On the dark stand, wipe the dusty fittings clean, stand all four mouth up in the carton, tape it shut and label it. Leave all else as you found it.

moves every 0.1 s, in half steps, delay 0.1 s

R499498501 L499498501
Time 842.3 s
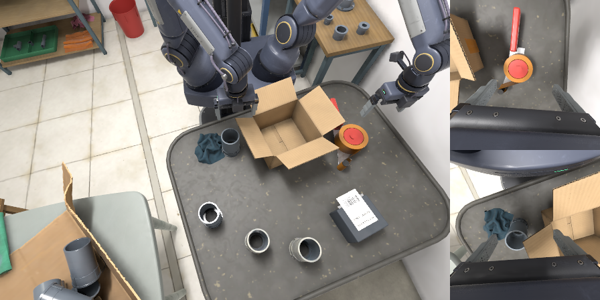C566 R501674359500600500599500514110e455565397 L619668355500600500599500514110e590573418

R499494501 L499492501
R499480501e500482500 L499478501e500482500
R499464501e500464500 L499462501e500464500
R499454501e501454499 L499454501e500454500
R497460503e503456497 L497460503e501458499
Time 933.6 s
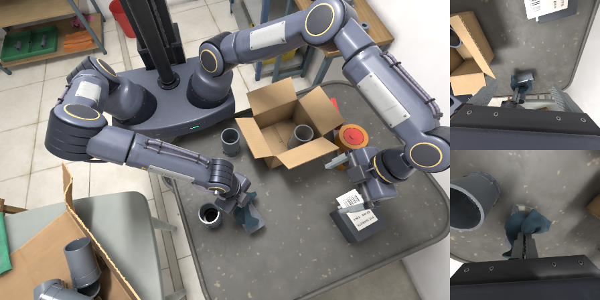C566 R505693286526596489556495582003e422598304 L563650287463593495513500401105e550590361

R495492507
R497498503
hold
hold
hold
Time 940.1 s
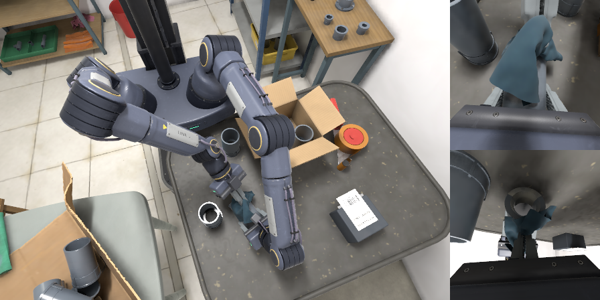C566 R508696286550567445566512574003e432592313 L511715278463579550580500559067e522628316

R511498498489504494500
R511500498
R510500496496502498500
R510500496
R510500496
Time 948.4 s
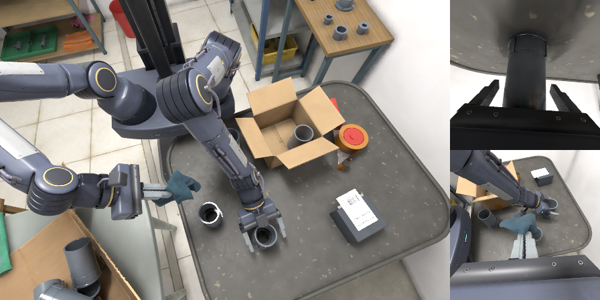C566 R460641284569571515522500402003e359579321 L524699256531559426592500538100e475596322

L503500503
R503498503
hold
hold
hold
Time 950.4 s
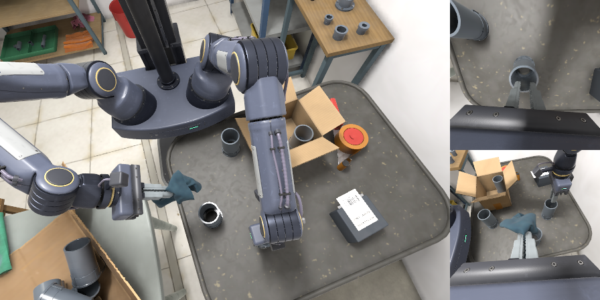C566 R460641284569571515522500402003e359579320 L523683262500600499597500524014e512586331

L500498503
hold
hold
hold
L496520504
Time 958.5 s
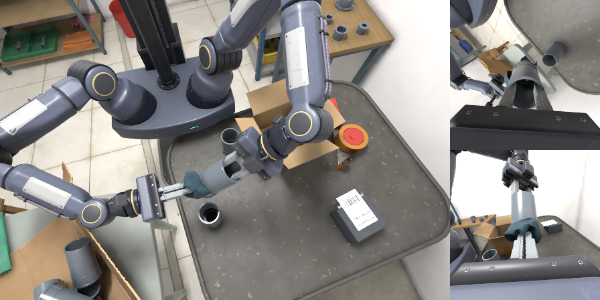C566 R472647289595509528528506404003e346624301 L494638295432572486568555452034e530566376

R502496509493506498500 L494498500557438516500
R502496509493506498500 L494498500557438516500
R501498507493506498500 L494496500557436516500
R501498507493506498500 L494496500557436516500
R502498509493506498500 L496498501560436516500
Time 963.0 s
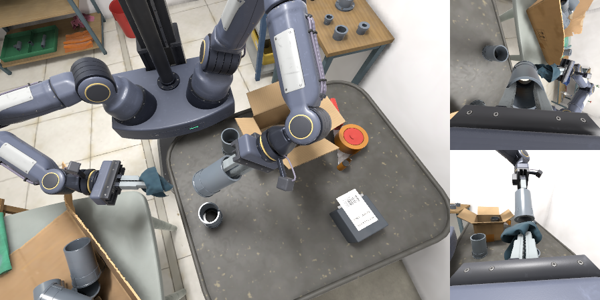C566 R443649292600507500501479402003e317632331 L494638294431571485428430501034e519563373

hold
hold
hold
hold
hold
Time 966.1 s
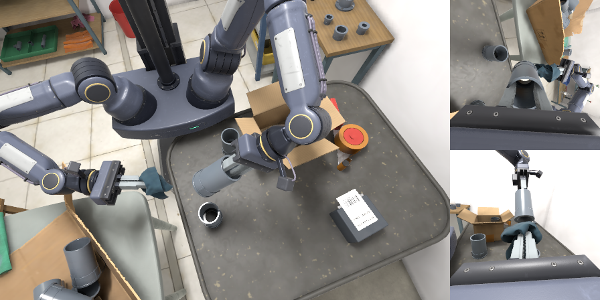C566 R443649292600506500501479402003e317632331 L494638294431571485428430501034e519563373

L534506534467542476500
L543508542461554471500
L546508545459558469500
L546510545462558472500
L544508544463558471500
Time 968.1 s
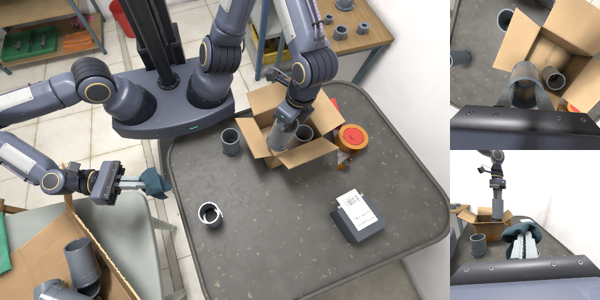C566 R443649292600506500501479402003e317632331 L537654335493600499575506566039e517560401

L526580525502536490500
L515596516502518496500e519498437
L507610510
L499638525
L503618506
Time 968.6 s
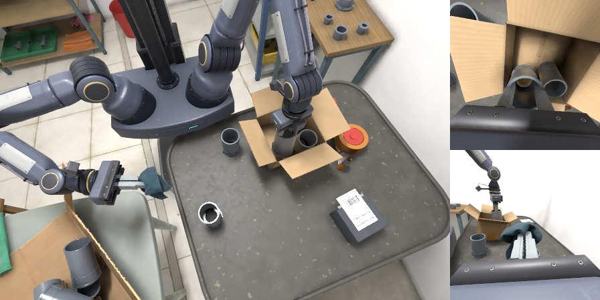C566 R442649292600506500501479402003e317632331 L541677339500600498589501547037e520559392

L499570501
L497540503
L500522500
L501518501500498500490
L501512501500500500490
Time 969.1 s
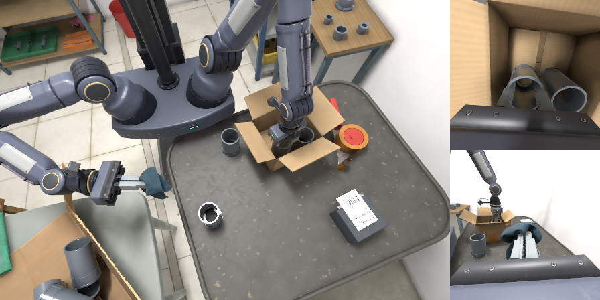C566 R443649292600506500501479402003e317632331 L541693339500600500588500547038e527565374

L500504503500500500490
L499500501499500499490
L500500500499500499488
hold
hold
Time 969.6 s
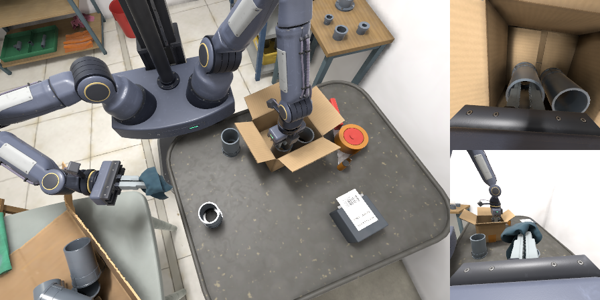C566 R443649292600506500501479402003e317632331 L541694339500600500588500547016e527566372

hold
hold
hold
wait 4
R500464503 L500460503
R500434503 L500422503
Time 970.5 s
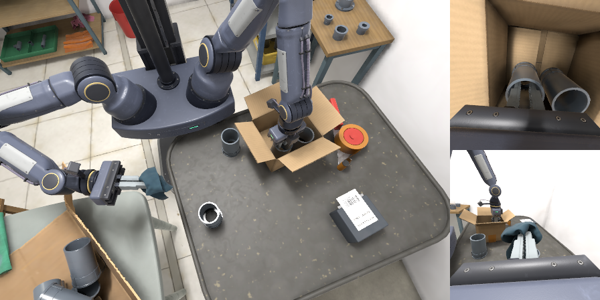C566 R443648292600506500501479402003e317632331 L541694339500600500588500547016e527566372

R500444506 L500400503
L499402501
L499404499
L500410500
L500442503
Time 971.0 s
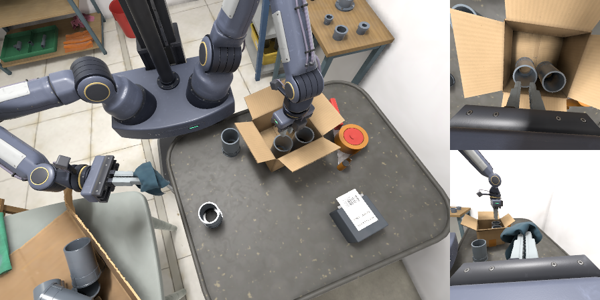C566 R443640292600506500501479402003e318625332 L541669339501600500588500547016e520560393

hold
hold
hold
hold
hold
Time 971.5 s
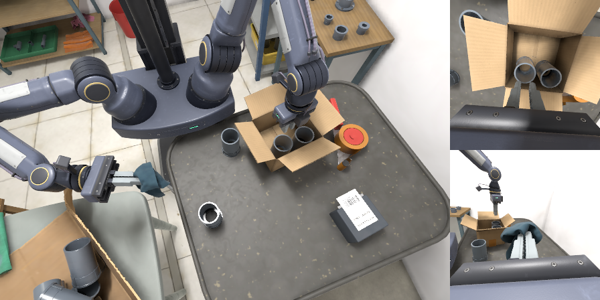C566 R443640292600506500501479402003e318625332 L541664339500600500588500547016e518559398

B499501501
B495507507
B488519520
B478532534
B470542545
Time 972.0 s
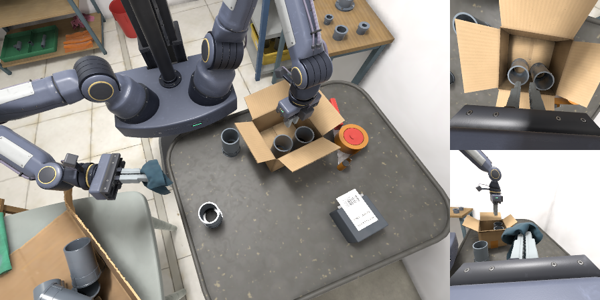C566 R450640296600506503504479402003e322625332 L547664347501600500586499550016e521559403

B467546549
B467547550
B469544547
B475536538
B484523525
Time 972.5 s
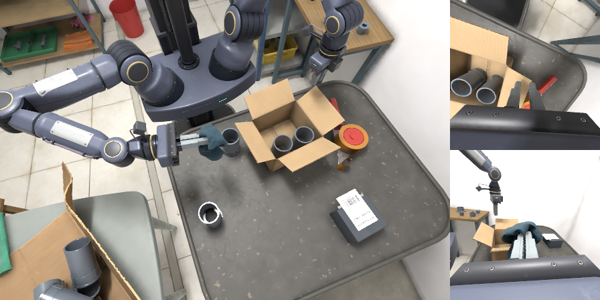C566 R485640322598506520521479404003e352625335 L572665389500600500577500564016e536559438

hold
hold
hold
hold
hold
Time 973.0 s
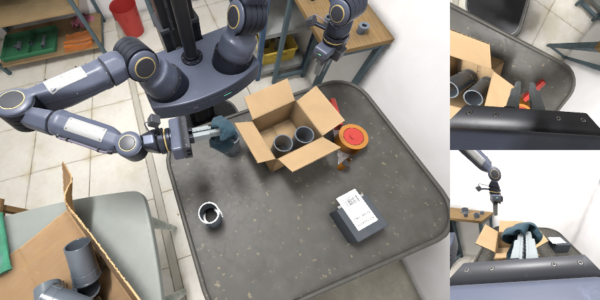C566 R490640326597506523523479405003e359625336 L575664395500600500575500566016e539559447

hold
hold
hold
hold
hold
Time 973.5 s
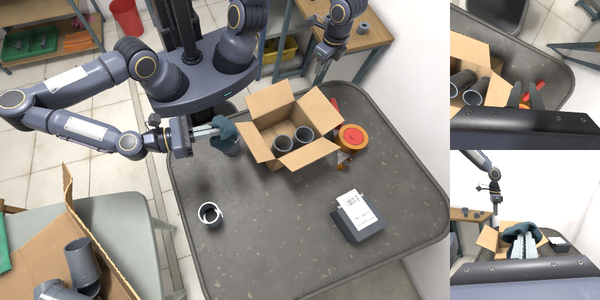C566 R490640326597506523523479405003e359625336 L575664395500600500575500566016e539559447

R495510510473496508500
R490520519444492518500
R489524523429488523500
R489524523429486523500
R487524522431480522500
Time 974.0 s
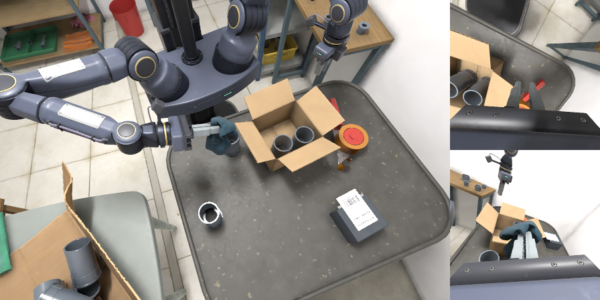C566 R488644329594526522533449420003e360614339 L575664396500600500575500566016e539559447

R487526522432476523500
R486526520435472523500
R485524522438468524500
R485522522441464524500e530440519
R485522522440460526500e534442517
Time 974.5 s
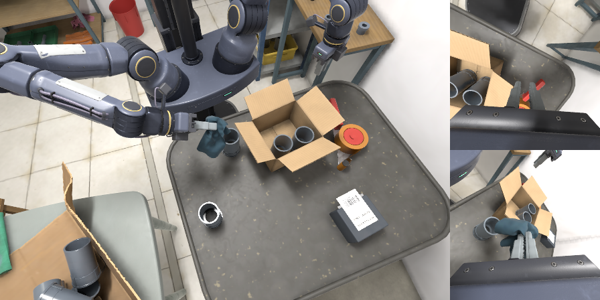C566 R485651334581556519559425470003e366596345 L575664395500600500575500566016e539559447

R483524520443458527500
R483522520449456527500
R483522520452452527500
R482522522453448529500
R482522522456446529500
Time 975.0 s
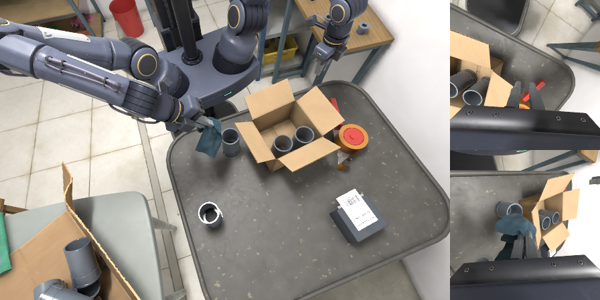C566 R481657339557581514575442531003e376582349 L575664396500600500575500566016e539559447

R480520520460444530500
R482520519466442531500e544488480
R482520516469442531500e544498468
R484520515473440532500
R484520515476438533500
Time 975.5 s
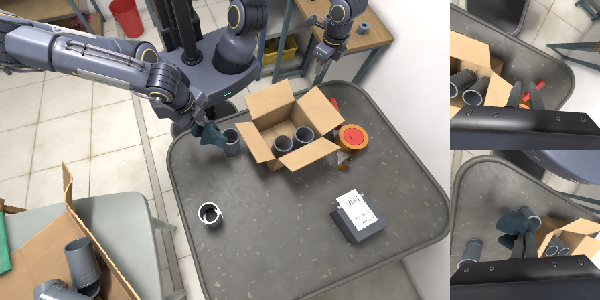C566 R477662344528596507556478580003e387577346 L575664395500600500575500566016e539559447

R484522515480436534500
R482526513484440533500
R485552516490458525500e557528446
R486580518495480512500e548538446
R491600514e545546446
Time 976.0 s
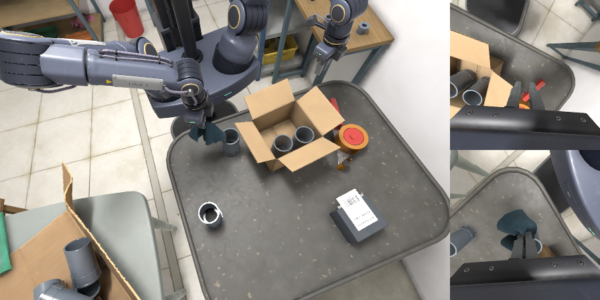C566 R473672347500600500516500599003e402581333 L575665396500600500575500566016e539559447

R497608508e547554445
R500612503e551564443
R499610501e550570447
R499604501
R499592501
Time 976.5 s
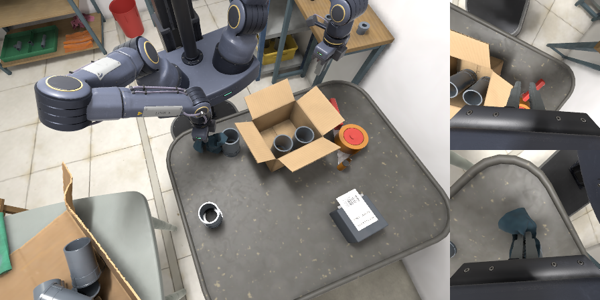C566 R472700348500600500515500599003e414596319 L575664395500600500575500566016e539559447

R499570501
R499548501500500500540
R499526501500500500540
R500510500500500500540
R500502500499500499540
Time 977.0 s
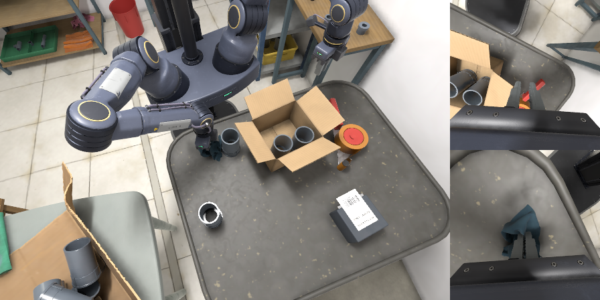C566 R472715348500600500515500599007e422608313 L575664396500600500575500566016e539559447

R499498501500500500540
R497498503500500500536
hold
hold
hold
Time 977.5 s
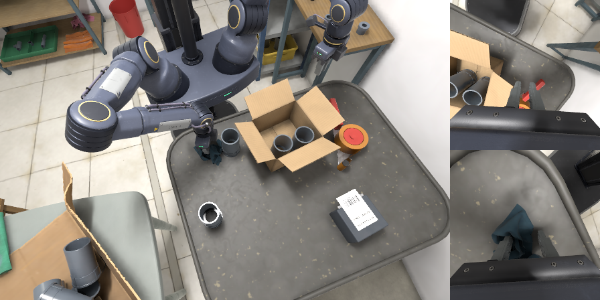C566 R472715348500600500515500599057e422608313 L575664396500600500575500566016e539559447

hold
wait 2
R499456499500500500460e479470513 L467492484500508500500
R500414497500502500460e462436529 L435486464500518500500
R499390493500504500460e448418544 L411488451500524500500
R499394487500506500500e448426547 L407498447500526500500
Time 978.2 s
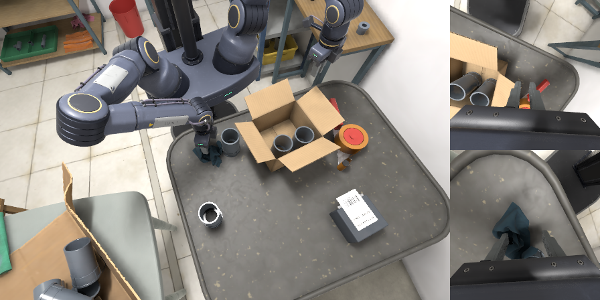C566 R472706348500600500516500599065e418602316 L569663392500600500578500562016e539559448

R502404469500510500500e447440545 L405506445500526500500
R506416446500518500462e451456538 L405506445499526501500
R508442423501530499500e460478525 L402506445499526501500
R509464406501540499500e475496509 L402504445499528501500
R507482397501544501500e490510495 L405506445500526500500
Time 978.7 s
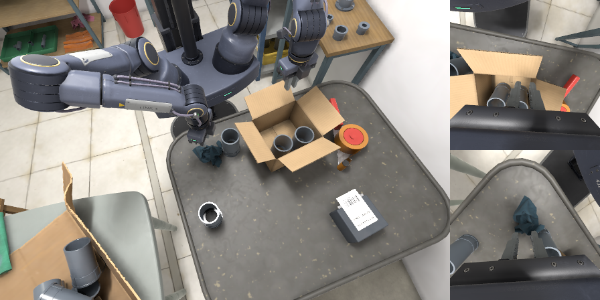C566 R474684337500600500529500596025e405588326 L545664378501600500591499542016e540559441

R509486393500544500500e499514490 L405506445499526501500
R510488394500542500500e505516488 L404506447499526501500
R509488393497542500500e511518485 L402506445500528503500
R510490394499544501500e515522481 L402506445501528501500
R510488394497544500500e521524478 L404504444499526501500
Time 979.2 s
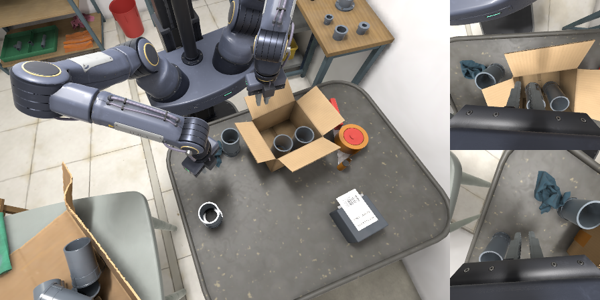C566 R476680310500600501563500578014e405591324 L521666363501600500598499519016e539559423

R509488396500542500500 L405504445499526501500
R508492398499540499500 L408510448499526501500
R507514415497534500500 L422530457499522501500
R506534438497526500500 L442544469499516501500
R505530466499514501500 L470534484
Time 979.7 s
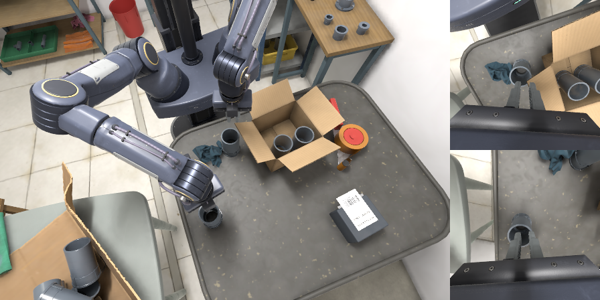C566 R478679283500600500587500550014e411598318 L497669350500600500600500497016e531563402

L489514497
L500500503
L501498504500500500500
hold
hold
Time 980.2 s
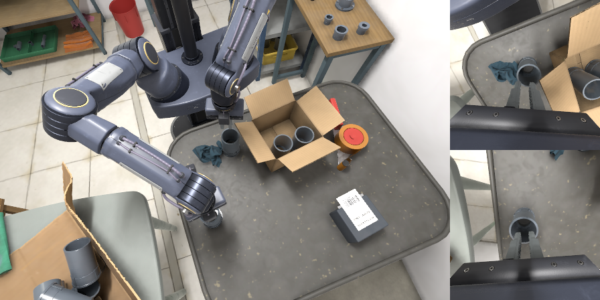C566 R479683279500600500590500545014e414601316 L493674347500600500600500493016e528565397

hold
hold
hold
R503498503
hold
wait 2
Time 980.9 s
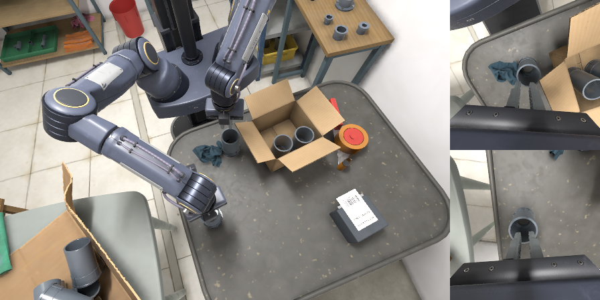C566 R479683279500600500589500545014e414601316 L493674347500600500600500493016e528565397

L501508501500532500500
L503518500500564500500
L504522499500580500500
L504522499500580500500
L503520500500578500500
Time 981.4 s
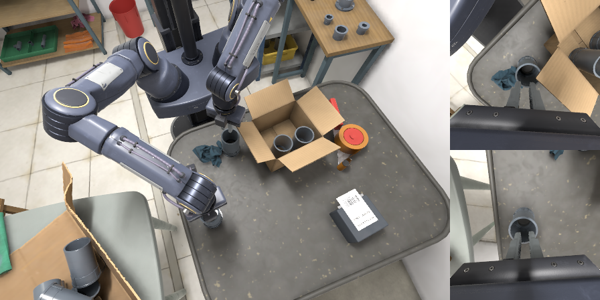C566 R479683279500600500589500545014e414601316 L493677347500600500588500452016e531568394

R499502501 L503522500499578501500
R496518501 L503528500499570501500
R493538501 L503536500500556500500
R496548501e499530487 L501552501500534500500
R499544501 L501560501
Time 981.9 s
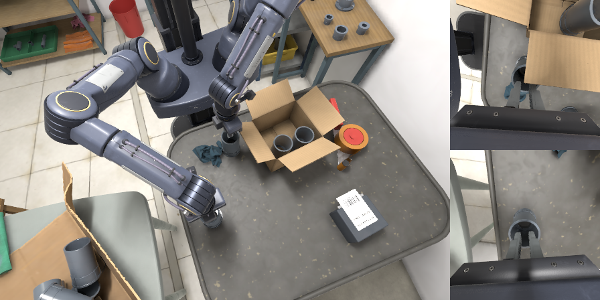C566 R478689279500600500590500545014e414603315 L494685346500600501545501411016e536573387

R500534503 L500554503
R499524501500500500538 L500538503499500499536
R499512501 L500520503
R499506501 L500508503
L501502501
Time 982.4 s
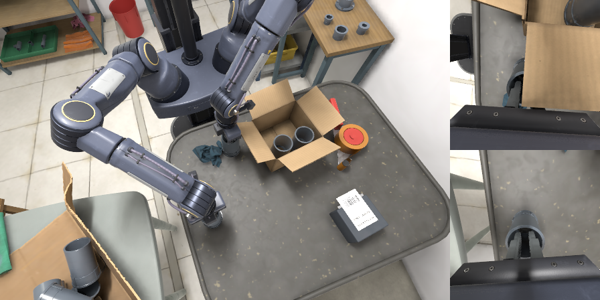C566 R478696279500600500589500545014e414607313 L494696346500600500543500410016e533578380

hold
hold
hold
hold
hold
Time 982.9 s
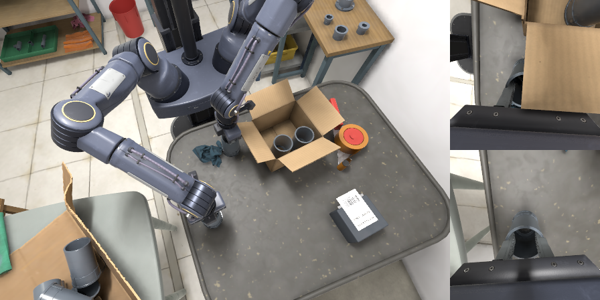C566 R478696279500600500589500545038e414607313 L494696346500600500544500410039e533579380

hold
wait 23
L479458500
R501490501 L459418496
R501454504 L462392496
R502416509 L484390501
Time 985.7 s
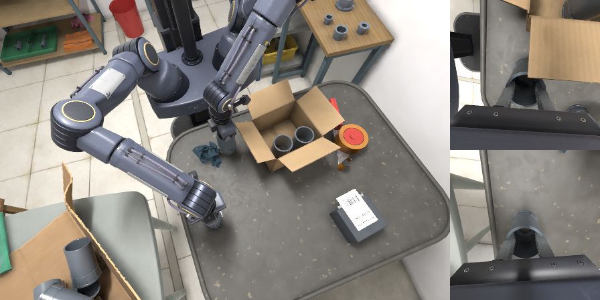C566 R478695279500600500589500545039e414607313 L489686346501600500544500410040e532575384

R505402530499492499500e487450525 L499386501
R510410553500482500500e483452526 L501386501
R512422573500476500500e486452529 L504388502
R515430583500472500500e490454531 L510392505500496500500
R515436589500470500500e490458531 L530412513500478500500
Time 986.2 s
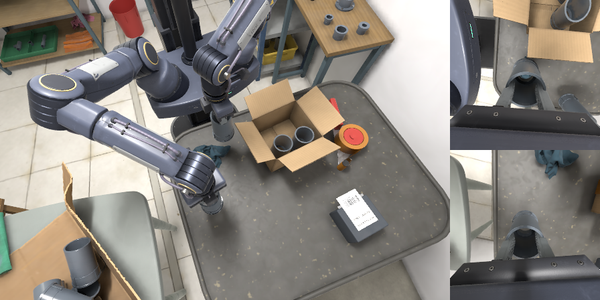C566 R480673290500600500583500555039e411595320 L489657346500600500544500410040e535566398

R516436590500470500500e493458531 L554434519500458500500
R516436590500470500500e495460531 L579464526500440500500
R516436590500470500500e497464530 L595486531500430500500
R513436590501472501500 L602502532500428500500
R515436589500472500500 L599508532500428500500
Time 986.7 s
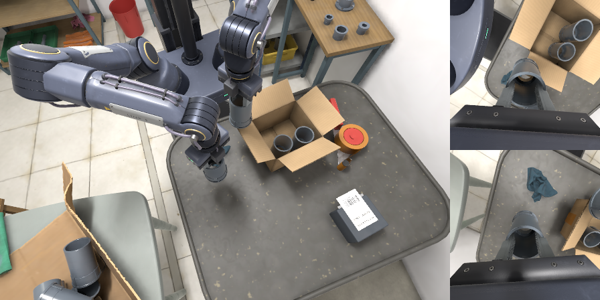C566 R484657312500600500566500575039e409584328 L506646351500600500579500438040e540561415

R516436590500470500500 L603516534500424500500
R514442581500472500500 L600522534500426500500
R507462553500482500500 L602526532499426499500
R502484520 L597528531500428497500
L597534531501426499500
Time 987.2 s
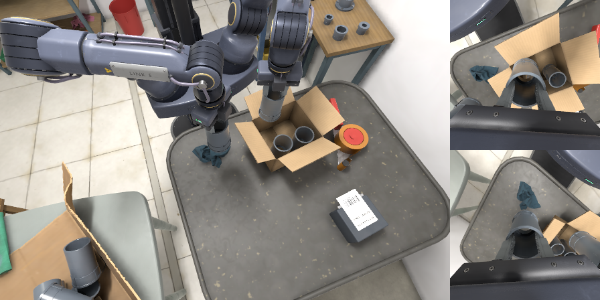C566 R487644330500600499548501588040e409576336 L532651359500600500600500500039e542560429

L590540529500430500500
L572560524500446500500
L549580518500466500500
L525598510501486499500
L508604503
